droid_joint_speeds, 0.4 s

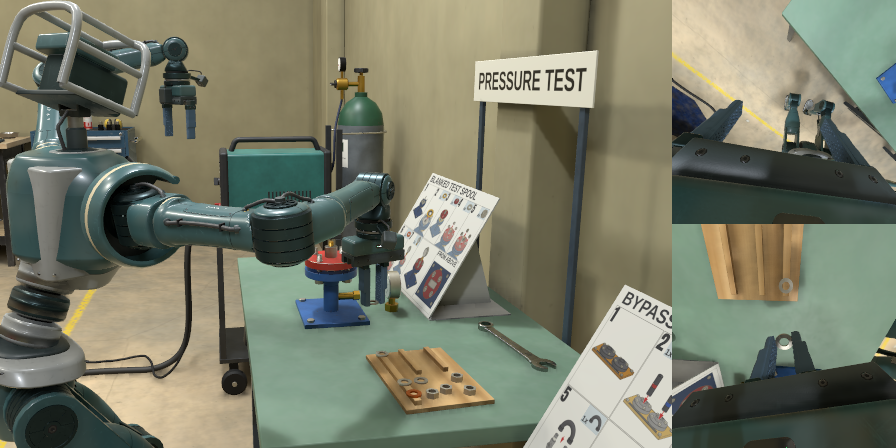R joints 100 79 -95 103 -87 94 -54, 412 -423 105, 1 0 -100, -98 20 -1, 22. L joints -16 140 41 89 138 -102 31, 390 284 378, 0 0 -100, 0 -100 0, 110. Torso joints 303. Base. Camera -413 -1280 499, 64 74 -21, 76 -65 0

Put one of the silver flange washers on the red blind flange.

[0.19, -0.73, 0.05, -0.22, 0.21, 0.14, 0.53, 0.85, 0.00, 0.00, 0.00, 0.00, 0.00, 0.00, 0.00, 0.00, 0.001, 0.000, 0.000, 0.000]
